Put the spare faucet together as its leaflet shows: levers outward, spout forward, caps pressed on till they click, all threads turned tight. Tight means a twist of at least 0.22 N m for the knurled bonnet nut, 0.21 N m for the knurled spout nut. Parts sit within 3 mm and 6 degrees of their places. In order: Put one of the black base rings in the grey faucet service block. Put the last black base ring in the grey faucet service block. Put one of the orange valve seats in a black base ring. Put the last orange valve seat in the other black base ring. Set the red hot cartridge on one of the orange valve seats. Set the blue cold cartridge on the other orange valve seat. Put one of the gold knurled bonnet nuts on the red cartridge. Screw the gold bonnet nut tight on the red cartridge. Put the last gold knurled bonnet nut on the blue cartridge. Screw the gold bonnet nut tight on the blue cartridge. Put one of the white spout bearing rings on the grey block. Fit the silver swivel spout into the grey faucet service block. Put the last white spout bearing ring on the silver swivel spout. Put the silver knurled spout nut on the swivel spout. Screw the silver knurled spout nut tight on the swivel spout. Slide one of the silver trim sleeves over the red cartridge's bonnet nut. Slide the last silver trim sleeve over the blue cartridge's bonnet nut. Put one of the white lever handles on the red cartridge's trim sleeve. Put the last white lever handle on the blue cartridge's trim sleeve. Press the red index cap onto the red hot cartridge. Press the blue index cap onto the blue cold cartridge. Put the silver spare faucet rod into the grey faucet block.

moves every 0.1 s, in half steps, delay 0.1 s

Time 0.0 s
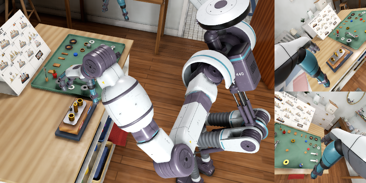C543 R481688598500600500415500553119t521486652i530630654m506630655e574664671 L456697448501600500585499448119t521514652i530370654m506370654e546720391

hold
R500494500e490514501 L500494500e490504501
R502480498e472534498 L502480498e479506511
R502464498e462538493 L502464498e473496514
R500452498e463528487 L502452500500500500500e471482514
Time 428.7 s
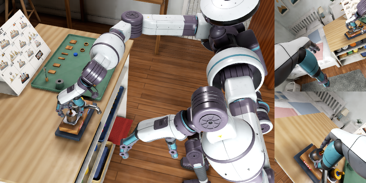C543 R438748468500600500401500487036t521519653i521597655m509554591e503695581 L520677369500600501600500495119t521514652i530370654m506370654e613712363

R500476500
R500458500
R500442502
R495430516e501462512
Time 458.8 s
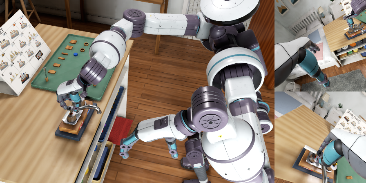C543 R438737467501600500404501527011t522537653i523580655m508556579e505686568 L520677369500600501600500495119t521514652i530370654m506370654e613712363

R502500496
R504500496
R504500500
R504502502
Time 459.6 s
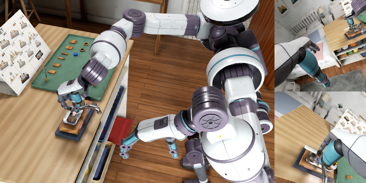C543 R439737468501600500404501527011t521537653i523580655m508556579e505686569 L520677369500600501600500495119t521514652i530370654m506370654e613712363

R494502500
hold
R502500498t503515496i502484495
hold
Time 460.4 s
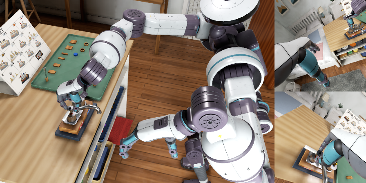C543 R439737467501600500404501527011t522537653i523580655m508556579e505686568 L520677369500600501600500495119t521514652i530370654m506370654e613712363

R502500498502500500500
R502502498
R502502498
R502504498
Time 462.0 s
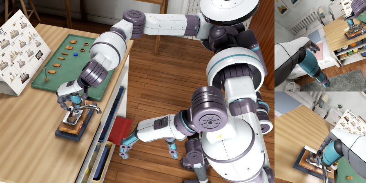C543 R439738467500600501404500528011t522537653i523581655m508556579e505687568 L520677369500600501600500495119t521514652i530370654m506370654e613712363

R502512500
R502512498
R502514498
R502512498
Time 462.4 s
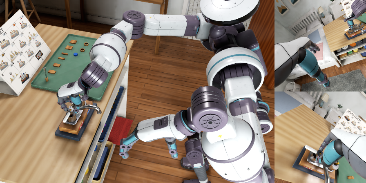C543 R439741468500600501404499528011t522537653i523581655m508556579e505688568 L520677369500600501600500495119t521514652i530370654m506370654e613712363

R502508498
hold
R502504498
R502506498
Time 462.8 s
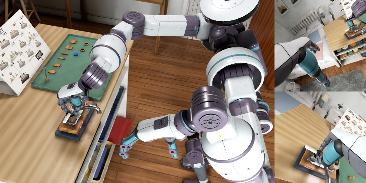C543 R439742468500600501404499528011t522537653i523581655m508556579e505689568 L520677370500600501600500495119t521514652i530370654m506370654e613712363

R502506498
R502506498
hold
R502504498
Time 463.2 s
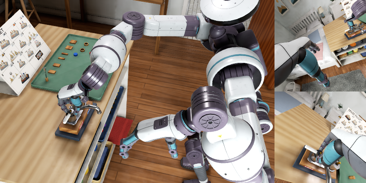C543 R439742468500600501404499528011t522537653i523581655m508556579e505689568 L520677370500600501600500495119t521514652i530370654m506370654e613712363

hold
hold
R500500500
hold
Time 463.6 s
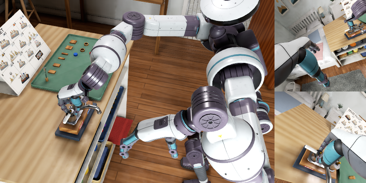C543 R439742468500600501404499528011t522537653i523581655m508556579e505689568 L520677369500600501600500495119t521514652i530370654m506370654e613712363

hold
hold
R500500500
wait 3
Rt501512497i502486496
Rt501505499i501494499
Rt500499500i500501500
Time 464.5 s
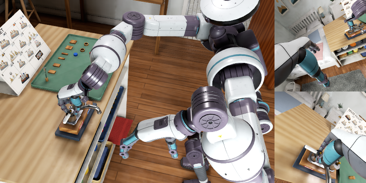C543 R439742468500600501404500527011t522537653i523581655m508556579e505689569 L520677369500600501600500495119t521514652i530370654m506370654e613712363

hold
Ri500501500
Rt500499500
Rt500498500i500502500
Rt500493500i499506500m500499503
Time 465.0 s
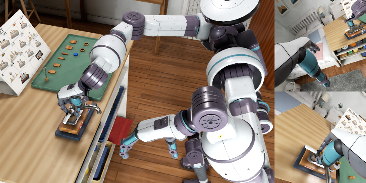C543 R439742468500600501404500527014t521535653i523583655m508556579e505689568 L520677369500600501600500495119t521514652i530370654m506370654e613712363

Rt500493500i499507499m500499507
Ri499504500m500498509
Rm500499509
Rm500500507
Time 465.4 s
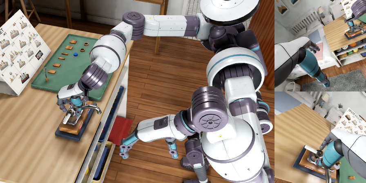C543 R439742468500600501404500527023t521528653i522589655m509554588e505689569 L520677369500600501600500495119t521514652i530370654m506370654e613712363

Rm500500503
R500490500m500501502
R502478500m500501502
R505464508
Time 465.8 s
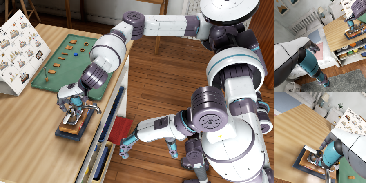C543 R439740468500600501404500527024t521528653i522589655m509554592e505688569 L520677369500600501600500495119t521514652i530370654m506370654e613712363

R508458525m500500501
R512462553500502500500e494480554
R517474579e494484586
R519484598500504500500e495490598
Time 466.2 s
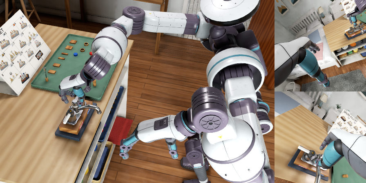C543 R442733478499600501404499528023t521528653i522589655m509554593e504684580 L520678369500600501600500495119t521514652i530370654m506370654e613712363

R523492604500504498500e499496602
R525496602e503500600
R525498602500504498500e509498603
R525498602e513496599
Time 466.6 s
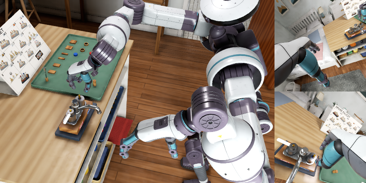C543 R447731500498600500405499531023t521528653i522589655m509554593e505684602 L520677369500600501600500495119t521514652i530370654m506370654e613712363

R525500604500504496500
R523500604500504496500
R523502604502504498500e526502594
R523506604502504498500e531498596
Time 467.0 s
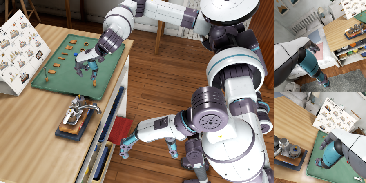C543 R452731522499600500406499533023t521528653i522589655m509554593e509685624 L520677369500600501600500495119t521514652i530370654m506370654e613712363

R525504604
R525508604500504498500
R523506604500504498500e544508591
R523508604502504498500e548504590
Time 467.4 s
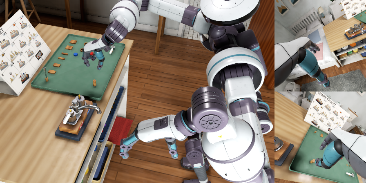C543 R458732544499600500406499535023t521528653i522589655m509554593e518686644 L520677369500600501600500495119t521514652i530370654m506370654e613712363

R523506602502504498500e552506588
R525510602500504498500e556510584
R523508602e562504582
R523512602500504498500e566510583
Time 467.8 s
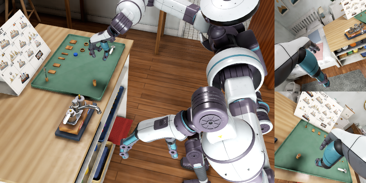C543 R463734566499600500407500537023t521528653i522589655m509554593e531688663 L520677369500600501600500495119t521514652i530370654m506370654e613712363

R523510600e569508577
R525516602500504498500e573510573
R523512600e577508569
R525518602500504500500e582514568
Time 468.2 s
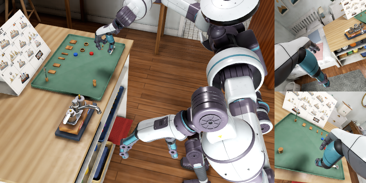C543 R468737588500600500408500540023t521528653i522589655m509554593e547690680 L520677369500600501600500495119t521514652i530370654m506370654e613712363

R525520602e584514562
R525520600500504498500e584514558
R521518598e587508552
R523526598500504500500e589510548
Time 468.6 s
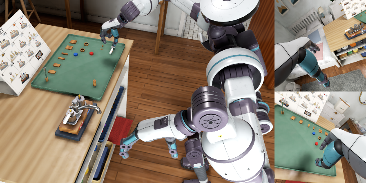C543 R473741609500600500409500542023t521528653i522589655m509554593e565693692 L520677369500600501600500495119t521514652i530370654m506370654e613712363

R523528598
R524540594
R520538588500504500500
R517546573
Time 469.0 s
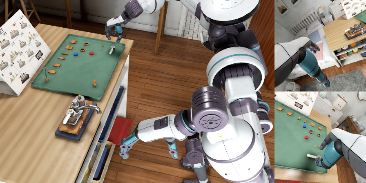C543 R478748630500600500410500544023t521528653i522589655m509554593e584696701 L520677369500600501600500495119t521514652i530370654m506370654e613712363

R512548555
R508542533
R503534514
R500522504
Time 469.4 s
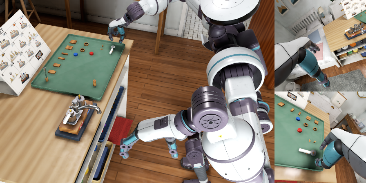C543 R480757638500600500411500545023t521528653i522589655m509554593e591698703 L520677369500600501600500495119t521514652i530370654m506370654e613712363

hold
hold
hold
R494506494502502500500
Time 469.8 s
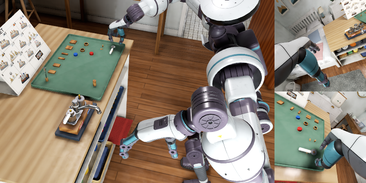C543 R480759638500600500411500545023t521528653i522589655m509554593e591698703 L520677369500600501600500495119t521514652i530370654m506370654e613712363

R487512489
R479518485e474500494
R477520486e472500492
R485520491e478502493
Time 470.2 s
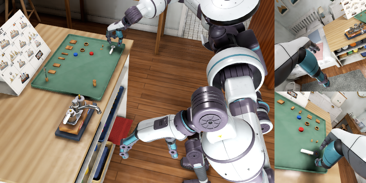C543 R476762635500600501411500546023t521528653i522589655m509554593e586699701 L520677369500600501600500495119t521514652i530370654m506370654e613712363

R496518498
R500516500
R502516500
R500514500
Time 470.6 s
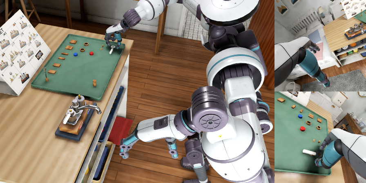C543 R476766635500600501411500546023t521528653i522589655m509554593e585700701 L520677369500600501600500495119t521514652i530370654m506370654e613712363

R500508500
R500504500
hold
hold
hold
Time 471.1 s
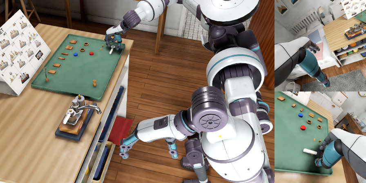C543 R476767635500600501411500546023t521528653i522589655m509554593e585700701 L520677369500600501600500495119t521514652i530370654m506370654e613712363

Rt500502501i500496500
Rt500504500i501495500
Rt500504500i501494500
Rt500505500i501494500
Ri500495500
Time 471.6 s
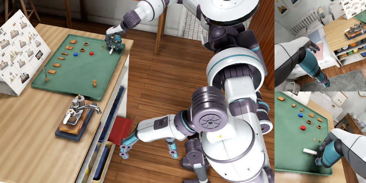C543 R476767635500600501411500546017t521532653i523583655m509554593e585700701 L520677369500600501600500495119t521514652i530370654m506370654e613712363

Rt500503500i500495500
Rt500504500i501495500
Rt500504500i500499500
Rt500499500i500498500
